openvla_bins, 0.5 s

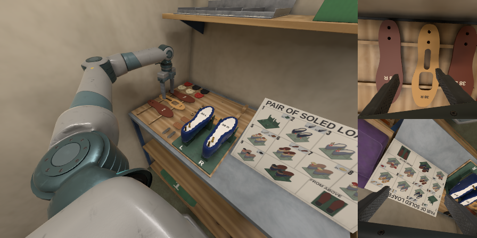R 406 90 130, 14 24 96, -97 -18 19, 128. L -73 -172 823, 0 73 68, 53 -58 62, 84. Base. Camera 543, 0 -72 -69

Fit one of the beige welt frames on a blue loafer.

128 128 128 128 128 128 255 124 121 157 129 144 141 167 128 128 128
